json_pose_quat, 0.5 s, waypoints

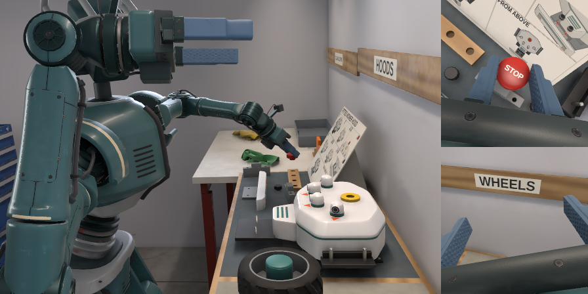R 374 -398 545, 97 22 -7, 23 -94 25, 110. L 464 465 173, 60 36 -72, 51 -86 0, 36. Base. Camera 423 -925 550, -14 96 -24, 99 13 -7
{"right": {"position": [0.374, -0.398, 0.545], "rotation": [0.012, 0.711, 0.172, 0.682], "gripper": 0.110}, "left": {"position": [0.464, 0.465, 0.173], "rotation": [0.101, -0.894, -0.244, -0.363], "gripper": 0.036}, "base": [0.000, 0.000, 0.000]}

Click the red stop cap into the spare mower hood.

{"left": {"position": [0.522, 0.288, 0.221], "rotation": [0.083, -0.905, -0.203, -0.365], "gripper": 0.000}}
